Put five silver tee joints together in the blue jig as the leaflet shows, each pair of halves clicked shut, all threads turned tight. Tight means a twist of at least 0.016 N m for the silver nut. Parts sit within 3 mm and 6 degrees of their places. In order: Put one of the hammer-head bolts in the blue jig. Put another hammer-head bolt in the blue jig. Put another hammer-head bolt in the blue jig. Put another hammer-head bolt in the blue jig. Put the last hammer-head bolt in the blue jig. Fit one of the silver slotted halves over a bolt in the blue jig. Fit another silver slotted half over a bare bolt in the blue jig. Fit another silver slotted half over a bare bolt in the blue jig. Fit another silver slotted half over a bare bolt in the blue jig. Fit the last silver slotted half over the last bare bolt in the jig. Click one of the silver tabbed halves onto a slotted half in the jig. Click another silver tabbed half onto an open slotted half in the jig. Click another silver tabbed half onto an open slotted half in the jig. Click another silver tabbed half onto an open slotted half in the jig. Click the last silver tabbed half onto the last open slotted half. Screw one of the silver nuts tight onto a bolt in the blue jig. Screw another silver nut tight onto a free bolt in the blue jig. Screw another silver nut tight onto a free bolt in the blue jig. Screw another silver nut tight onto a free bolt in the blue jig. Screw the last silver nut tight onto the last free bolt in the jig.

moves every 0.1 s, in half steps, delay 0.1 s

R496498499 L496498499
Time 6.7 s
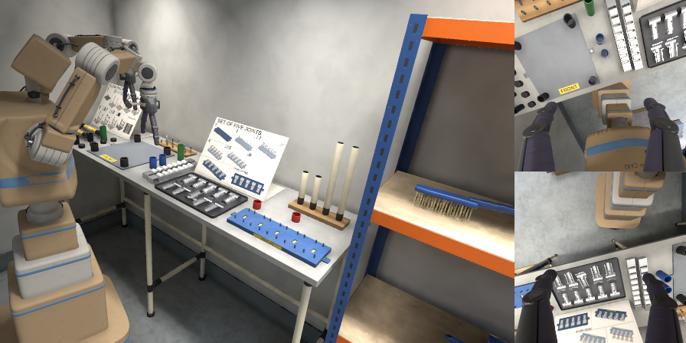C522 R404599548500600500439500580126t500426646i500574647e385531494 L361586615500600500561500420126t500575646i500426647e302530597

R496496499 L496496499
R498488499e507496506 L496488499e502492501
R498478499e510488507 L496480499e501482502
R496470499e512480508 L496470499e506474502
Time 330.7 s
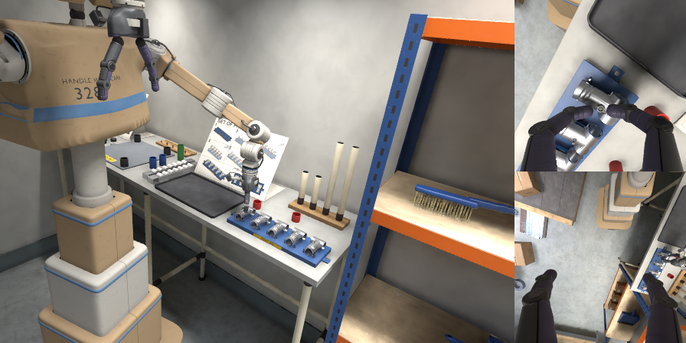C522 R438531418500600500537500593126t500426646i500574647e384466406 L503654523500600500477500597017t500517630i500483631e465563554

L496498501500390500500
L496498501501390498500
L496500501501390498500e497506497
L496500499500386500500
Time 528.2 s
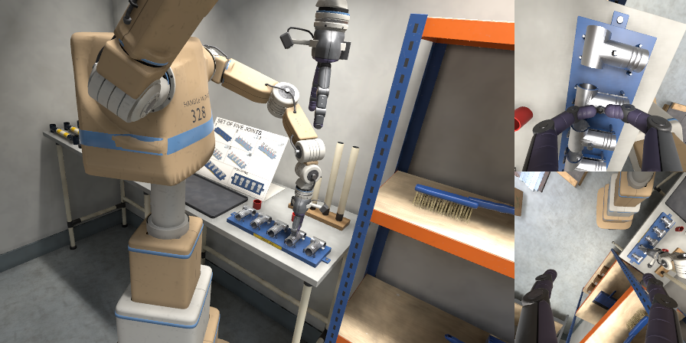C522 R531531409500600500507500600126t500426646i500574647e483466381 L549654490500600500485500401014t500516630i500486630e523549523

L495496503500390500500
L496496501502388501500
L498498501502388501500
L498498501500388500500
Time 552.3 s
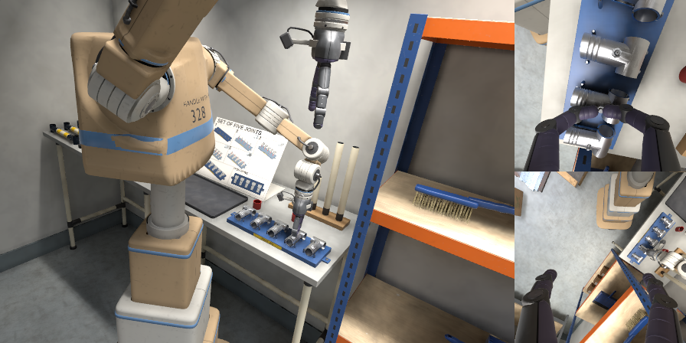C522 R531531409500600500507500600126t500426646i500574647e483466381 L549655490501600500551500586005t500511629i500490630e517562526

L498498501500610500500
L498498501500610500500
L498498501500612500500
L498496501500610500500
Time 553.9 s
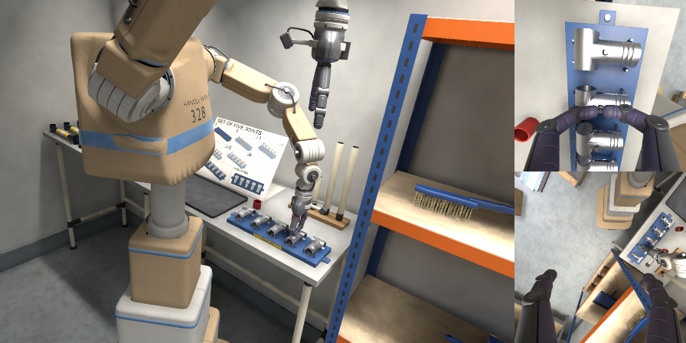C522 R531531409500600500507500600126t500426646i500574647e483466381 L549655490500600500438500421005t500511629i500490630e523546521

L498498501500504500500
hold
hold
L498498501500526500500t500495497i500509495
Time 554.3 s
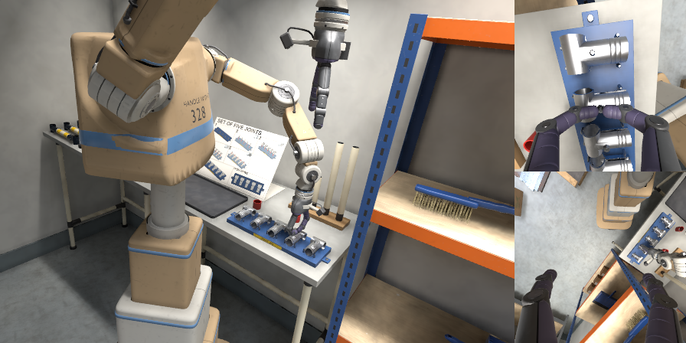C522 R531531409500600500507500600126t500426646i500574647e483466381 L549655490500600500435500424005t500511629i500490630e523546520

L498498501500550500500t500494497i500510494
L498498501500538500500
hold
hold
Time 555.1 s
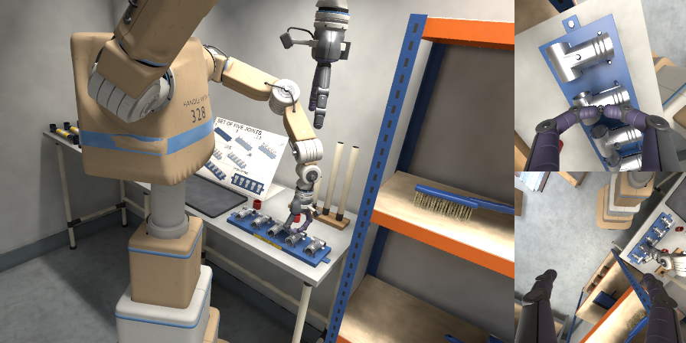C522 R531531409500600500507500600126t500426646i500574647e483466381 L549654490500600500418500442006t500512630i500490630e523544519

Lt500506500i500494500
Lt500506500i500493500
Lt500503500i500495500
hold
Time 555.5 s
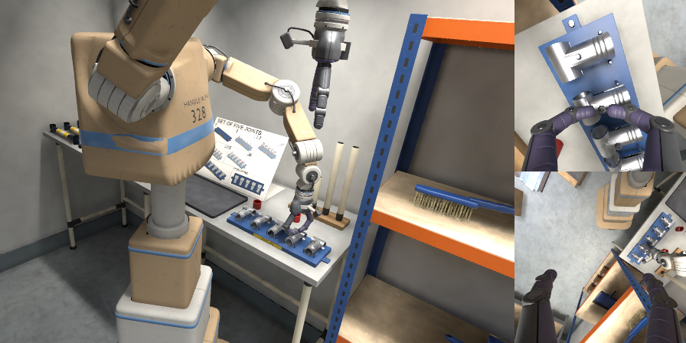C522 R531531409500600500507500600126t500426646i500574647e483466381 L549655490500600500418500442018t500518630i500484630e523545519

hold
L498492501
L498486501
L498476501
L497464503
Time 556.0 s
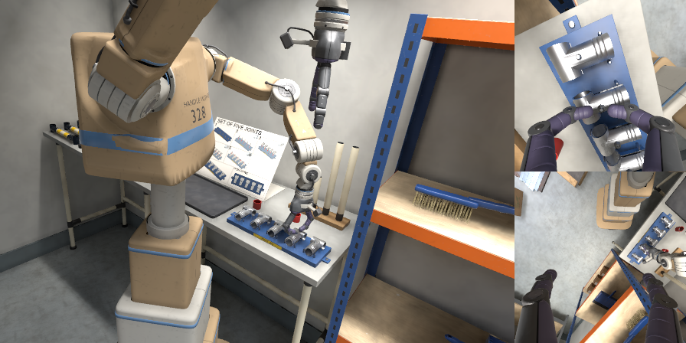C522 R531531409500600500507500600126t500426646i500574647e483466381 L549653490500600500418500442019t500518630i500483630e524542520

L497454503
L498448501
L498456501
L496470501
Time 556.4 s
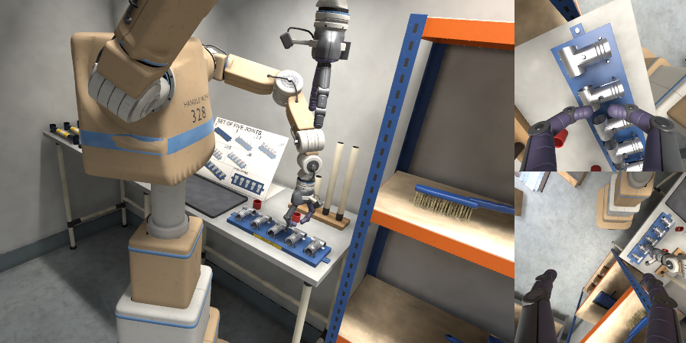C522 R531531409500600500507500600126t500426646i500574647e483466381 L549644490500600500418500442019t500518630i500483630e526535523

L496484501
hold
hold
hold
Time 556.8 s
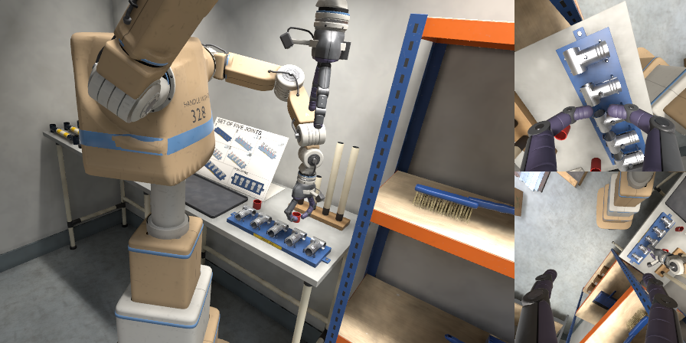C522 R531531409500600500507500600126t500426646i500574647e483466381 L549641490500600500418500442019t500518630i500483630e526533524

B498501500
B492505501
B483511503
B474517504
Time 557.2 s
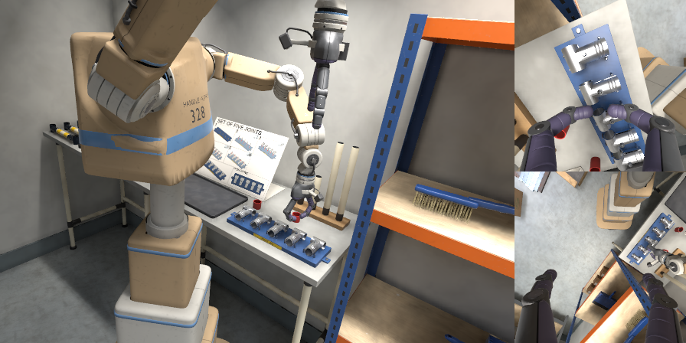C522 R529532411500600500507500600126t500426646i500574647e480466383 L546641492500600500419500442019t500518630i500483630e522533527

B466522504
B459526505
B453530507
B450532507
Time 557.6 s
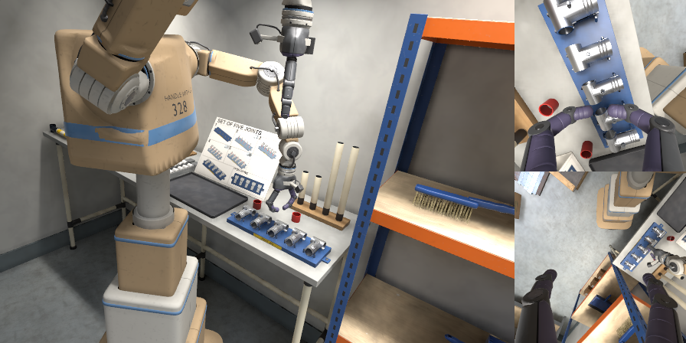C522 R512531426500600500505500600126t500426646i500574647e465466396 L528641506500600500420500440019t500518630i500483630e505533540

B446535508
B446535508
B447534507
L500498500 B448533507
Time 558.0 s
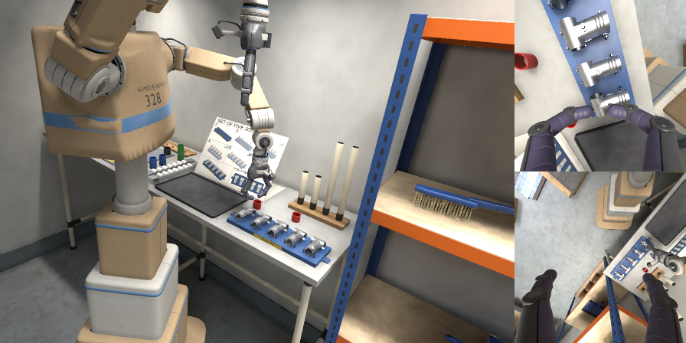C522 R491531444500600500503500600126t500426646i500574647e445466413 L505641525500600500421500439019t500518630i500483630e481533558

B452531507
B459527506
B465523505
B472518504
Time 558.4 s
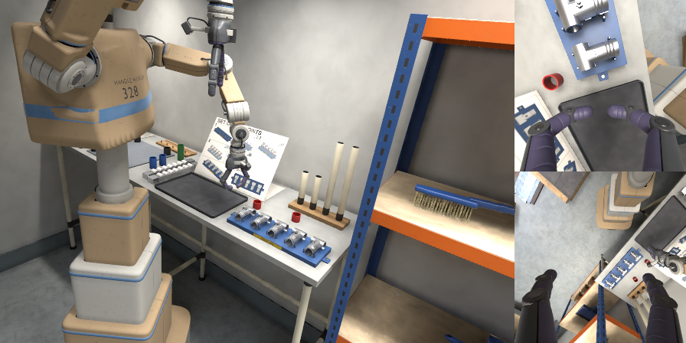C522 R473531459500600500501500600126t500426646i500574647e428466427 L486641540500600500422500437019t500518630i500483630e462534571

B481512503
B490507501
hold
hold
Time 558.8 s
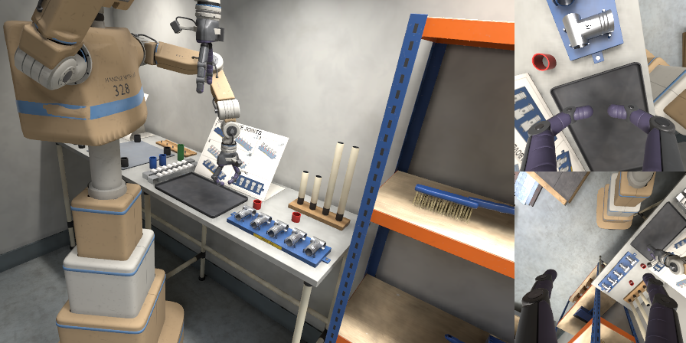C522 R469531462500600500501500600126t500426646i500574647e423466431 L481641544500600500422500437019t500518630i500483630e456534575

hold
hold
hold
hold
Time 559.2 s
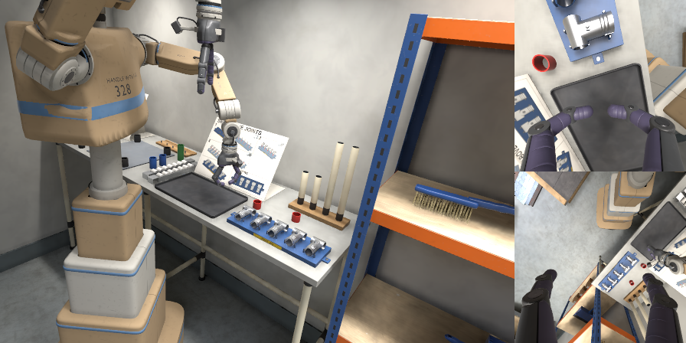C522 R469531462500600500501500600126t500426646i500574647e423466430 L481641543500600500422500437019t500518630i500483630e456533576

hold
hold
hold
hold
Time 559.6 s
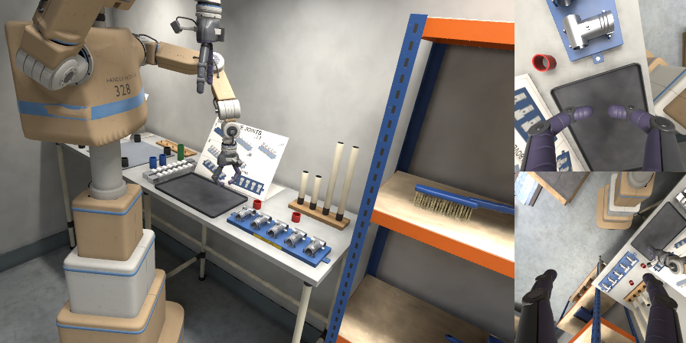C522 R469531462500600500501500600126t500426646i500574647e423466431 L481641543500600500422500437019t500518630i500483630e456533575

L484494520500488500500
L471492544500474500500
L460492563500462500500
L452492576500454500500e492504589
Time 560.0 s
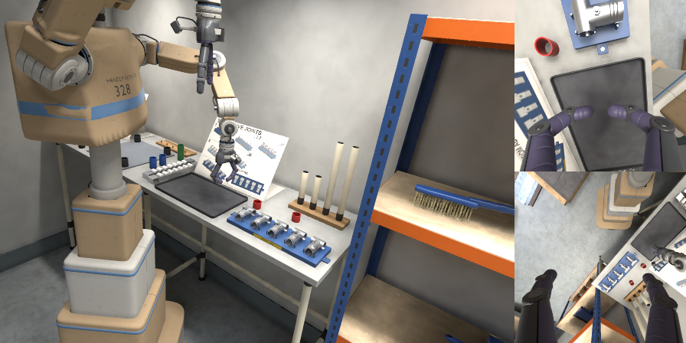C522 R469531462500600500501500600126t500426646i500574647e423466430 L476640551500600500435500424019t500518630i500483630e456532586

L447490585500448500500e482512603
L444490588500446500500e471508606
L441492592500442500500e464502600
L441492592500442500500e460494591
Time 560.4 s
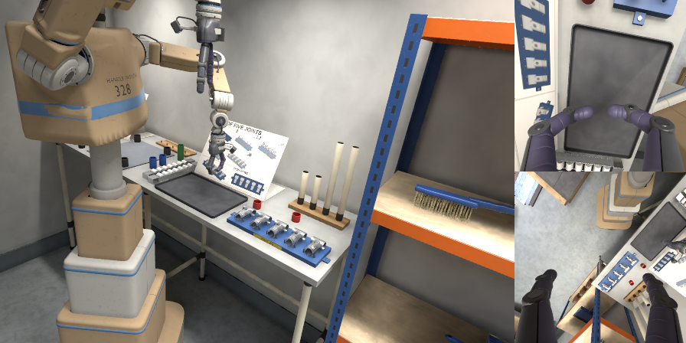C522 R469531462500600500501500600126t500426646i500574647e423466430 L465639571501600500471500404019t500518630i500483630e450533609

L442492590499444502500e453494587
L444490590499442502500e439500591
L444492590499442502500e428510586
L443492592502444501500e419508583
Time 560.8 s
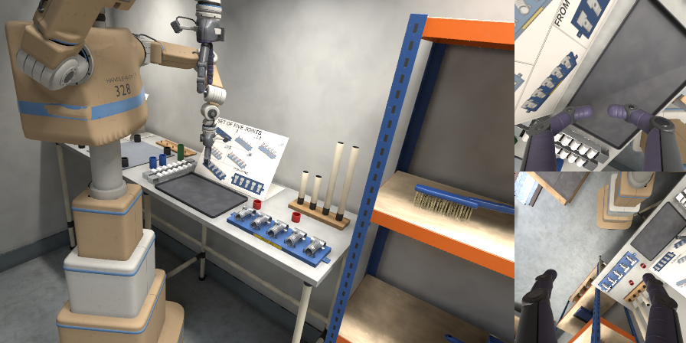C522 R469531462500600500501500600126t500426646i500574647e423466431 L453637590500600499514499401019t500518630i500483630e437533630

L443492592502446501500e416502572
L443492592500444500500e409492566
L446492589500446500500e405492557
L444492590499448502500e397498548
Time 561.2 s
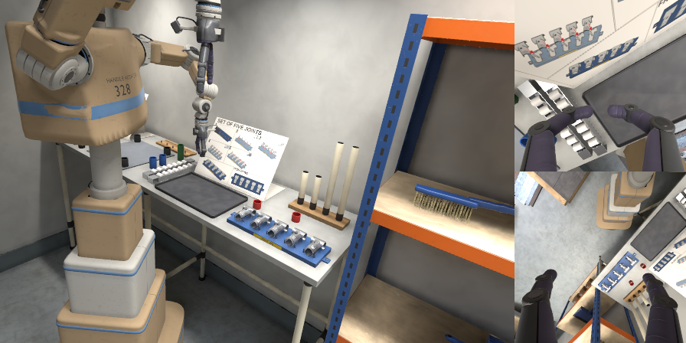C522 R469531462500600500501500600126t500426646i500574647e423466430 L442636611501600499553499415019t500518630i500483630e416532645

L445494593501448502500e398498540
L448492591502448501500
L450494592502448501500
L452496592502448501500
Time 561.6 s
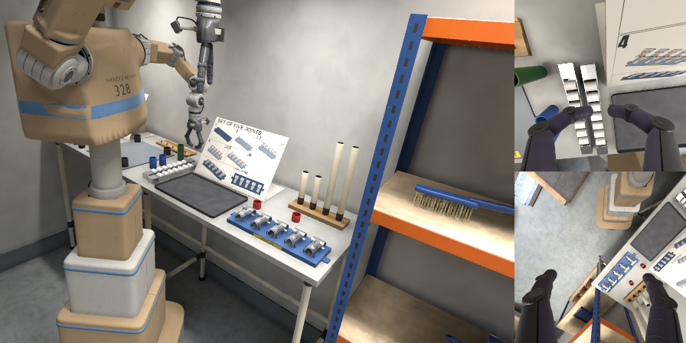C522 R469531462500600500501500600126t500426646i500574647e423466430 L430635631500600499581500442019t500518630i500483630e394531652

L451498594500446500500
L453500595500446500500
L457502596502444501500
L458506598502442501500
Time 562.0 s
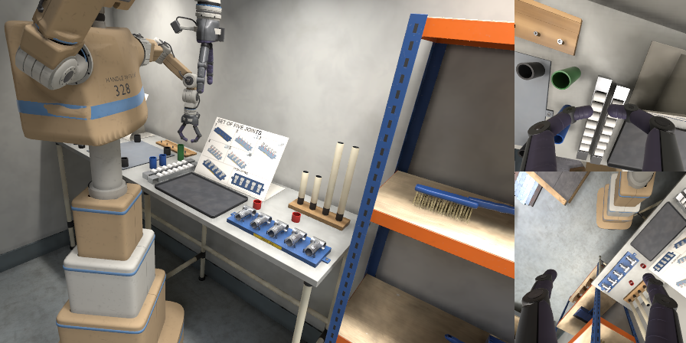C522 R469531462500600500501500600126t500426646i500574647e423466430 L421636653500600499598500479019t500518630i500483630e381529653

L461516597502440499500
L466526592502440499500
L472542579502446501500
L479554563502456501500
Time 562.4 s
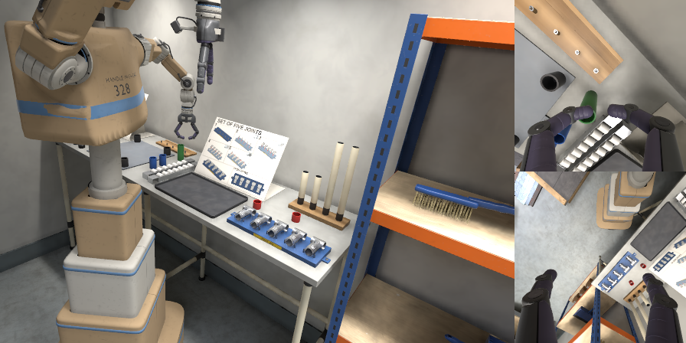C522 R469531462500600500501500600126t500426646i500574647e423466430 L414643673500600499597500523019t500518630i500483630e383530653

L487558540502472499500
L493552519502486499500e548540492
L495538505e529536493
L495524496
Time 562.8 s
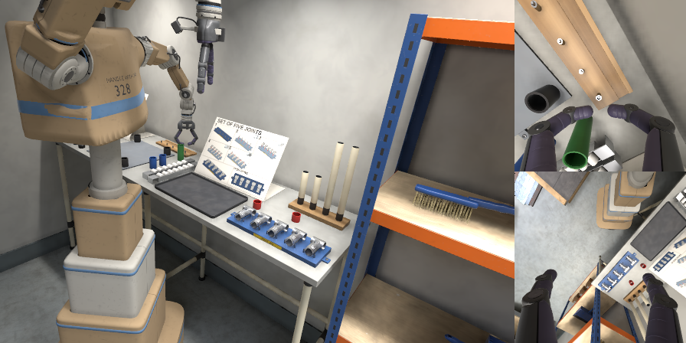C522 R469531462500600500501500600126t500426646i500574647e423466430 L412654679500600499593500537019t500518630i500483630e393537651

L497508495
hold
L499498496500500500500
hold
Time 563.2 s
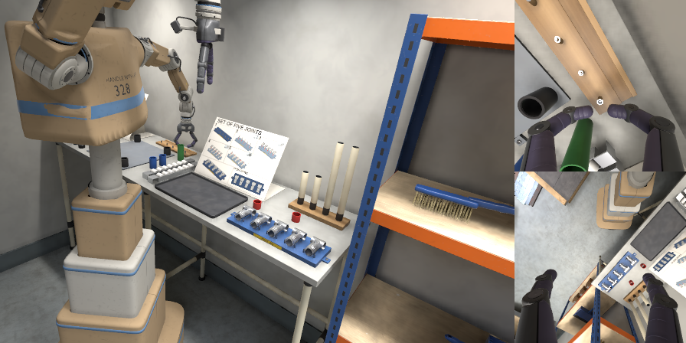C522 R469531462500600500501500600126t500426646i500574647e423466430 L412656679500600500593500537019t500518630i500483630e394538651

hold
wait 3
L499494496
hold
L499496498
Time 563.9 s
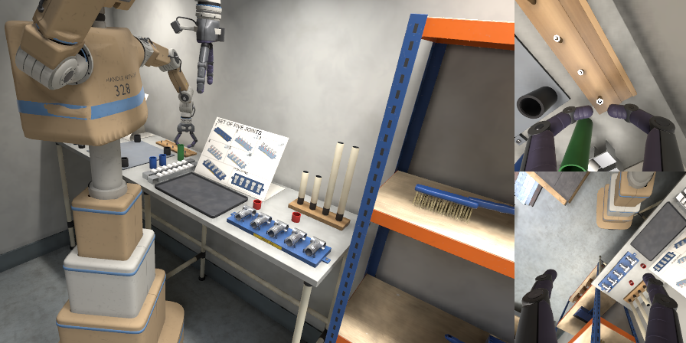C522 R469531462500600500501500600126t500426646i500574647e423466430 L412656679500600500593500537019t500518630i500483630e394538651

hold
hold
L496508499
L494518500
L496524499
